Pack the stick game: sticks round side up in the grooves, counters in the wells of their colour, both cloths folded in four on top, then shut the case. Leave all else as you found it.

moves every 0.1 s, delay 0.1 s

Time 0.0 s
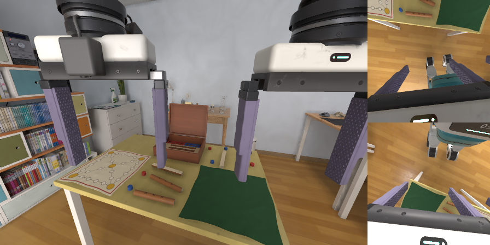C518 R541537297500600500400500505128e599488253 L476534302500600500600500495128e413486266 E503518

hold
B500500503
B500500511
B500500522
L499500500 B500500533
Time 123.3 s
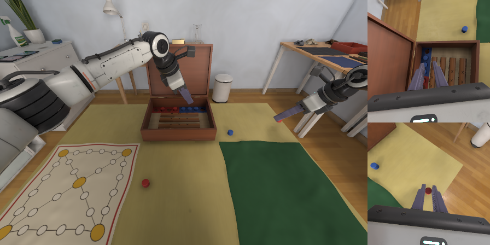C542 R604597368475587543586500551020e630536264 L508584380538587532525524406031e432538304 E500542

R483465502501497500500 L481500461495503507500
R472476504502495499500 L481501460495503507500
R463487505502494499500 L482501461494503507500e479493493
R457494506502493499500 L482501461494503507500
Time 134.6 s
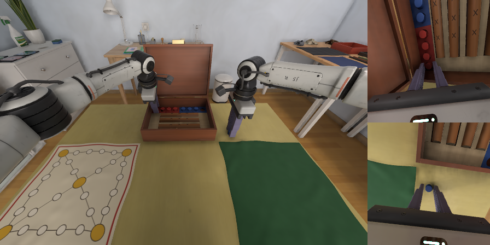C542 R551608355500600500499500600021e597532296 L468605392500594533502533406026e432543304 E500542

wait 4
L500497499
L500492497
R500497501 L501485496501499500500
R500493501e499499501 L501480494e493487499
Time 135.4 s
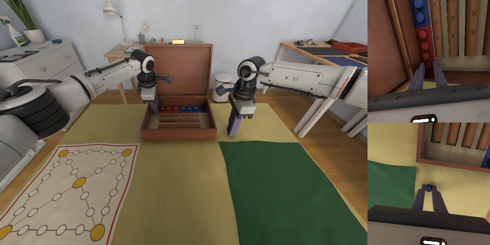C542 R552608355500600500499500600020e597532296 L468603391500594533502533406026e431542304 E500542

R500487501e499491499 L501474492
R500483501 L501468489
R499476501 L500465485498501500500
R500471501 L496467482497502500519
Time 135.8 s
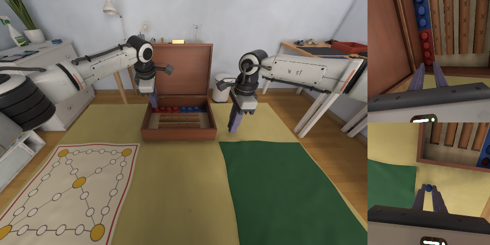C542 R552603355500600500499500600020e597529295 L469592388499594534503534406026e427536303 E500542

R499467503 L490476475494504501500
R496466505501500500500 L482485468491506501500
R490471511503500500500 L478493465489507501500e476493492
R483478518506500500500 L476497464488507501500
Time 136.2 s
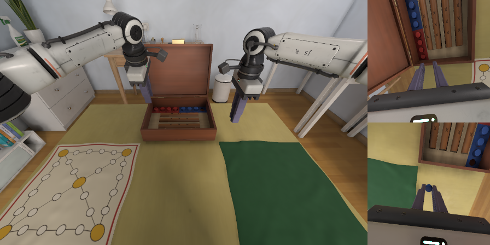C542 R551589356500600501499499600020e595523295 L464581377500596526497526404026e420531301 E500542

R478487524508500500500 L476500463487507501500
R475494526509500500500 L476500463487508501500
R474497526509500500500 L476501464489508501500
R474498527510500500500 L475502465492507501500
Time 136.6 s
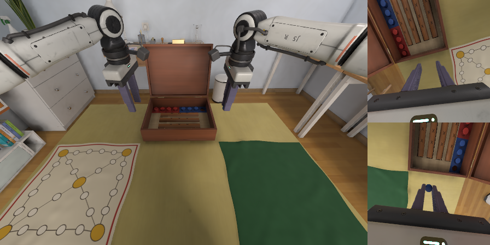C542 R542583366500599511499489599020e586520298 L454580361500600509485509401045e409530297 E500542

R473498527510500500500 L475503466495507501500
R474499527510500500500 L476505467497508500500e468504480
R477505527509500500500 L476506467498508500500e468503477
R481513527508500501500 L476506468499507500500
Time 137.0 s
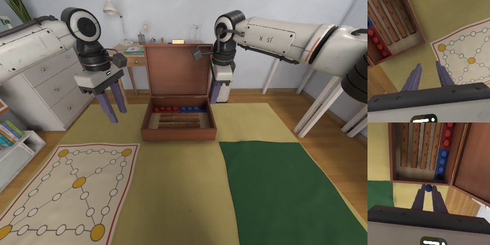C542 R530582378500597524499476597020e575521301 L443582346500600502474502403045e396532289 E500542

R488522523 L477506470499507500500
R495527518503499500500 L479505472499507500500
R500530515 L483504476499505500500
R502529512501500500500 L486503482499504500500
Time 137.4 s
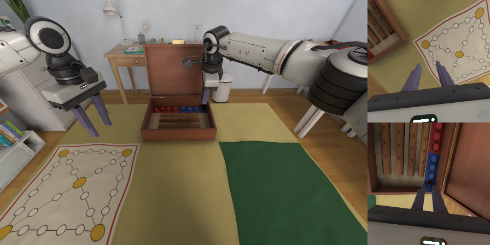C542 R525591388499595532499468595020e566527303 L433584333500600501464501407045e384534278 E500542

R502524509 L490502488499503500500
R501519507 L494501492499502500500
R501513506
R501508504 L499501499
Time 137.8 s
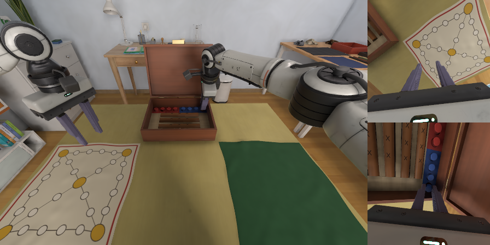C542 R525602392499595532499468595020e561535304 L428585327500600501459501409045e379536273 E500542

hold
R500501500 L500500500
hold
hold
R500501500
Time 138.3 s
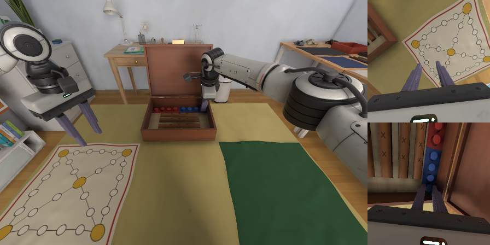C542 R525604393499595532499468595020e560536304 L428585327500600500459500409045e379536273 E500542

R500503500
R500504500
R501503499
R501502499
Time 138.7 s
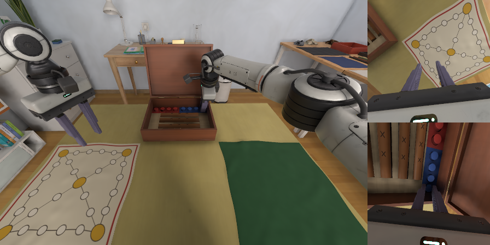C542 R525605393499595532499468595020e560536304 L428585327500600500459500409045e379536273 E500542

hold
hold
hold
R499500500500501500510
R500500500500501500506
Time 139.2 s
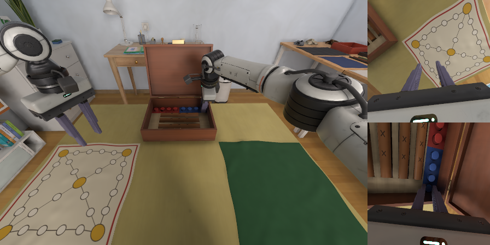C542 R526605393499595532499468595020e561537304 L428585327500600500459500409045e379536273 E500542

R500500500
hold
hold
R500500500
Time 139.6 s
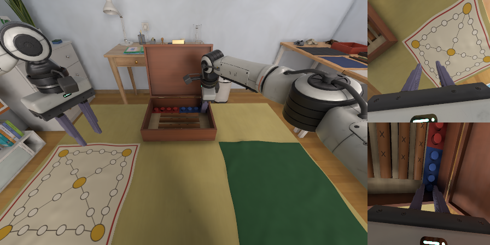C542 R526605393500595532500468595026e561537304 L428585327500600500459500409045e379536273 E500542

hold
hold
R500497499
R500493498
R500486496
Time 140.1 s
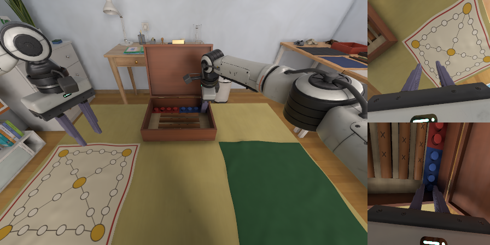C542 R526604392500595532499468595026e561536304 L428585327500600500459500409045e379536273 E500542

R499480494
R498473492
R498468489
R497465485499500500500
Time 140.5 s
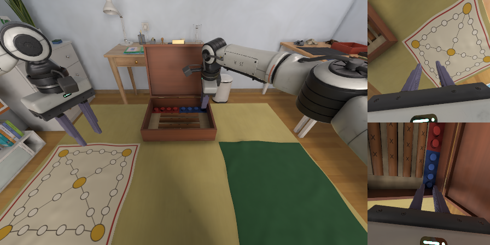C542 R525594390500595533500467595026e564531304 L428585327500600500459500409045e379536273 E500542

R495467480498501500518
R490476472495502500500
R485487465493503501500
R482495462492504501500
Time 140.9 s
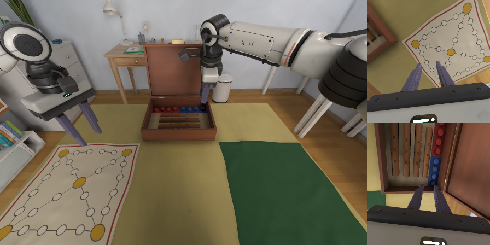C542 R522582379500596528502472596042e569522302 L428585327500600500459500409045e379536273 E500542

R482499461491504501500
R481500461490504500500
R481501461490505500500e494493498
R481501460491504501500
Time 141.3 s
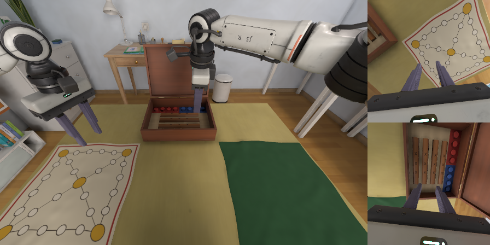C542 R513581362501599516508484598044e569520301 L428585327500600500459500409045e379536273 E500542

R482500461491504501500
R481500462492505501500
R480502462493504501500
R480503462495504500500
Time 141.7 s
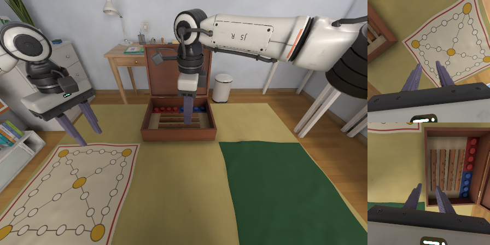C542 R505582345500600504515496599044e568517301 L428585327500600500459500409045e379536273 E500542

R480504463497504500500
R480504464499504500500
R480505464500504500500
R479505464500504500500
